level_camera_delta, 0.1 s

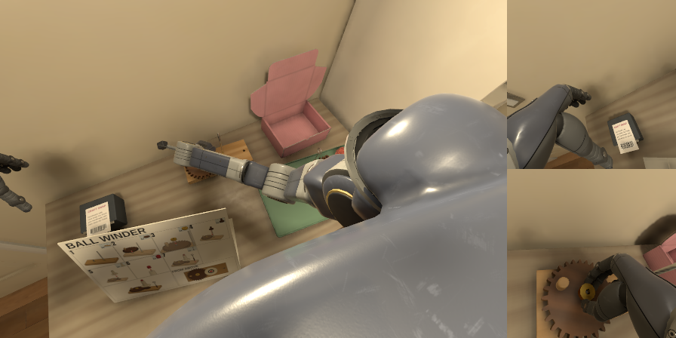R -214 730 432, -13 99 -4, 25 7 97, 21, tips 13 27 124, 24 64 125, 6 62 125, -10 40 60, -21 40 55. L -501 405 177, 0 100 0, 55 0 -84, 96, tips 15 12 123, 21 -106 124, 4 -106 125, -13 -107 122, -28 -104 102. Base. Head -33 62. Camera 795, 0 88 47, 100 0 0

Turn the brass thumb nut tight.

R499500501500550500485t504518495i499492497m500493497r500501498l500501499 L500500500 B500500500
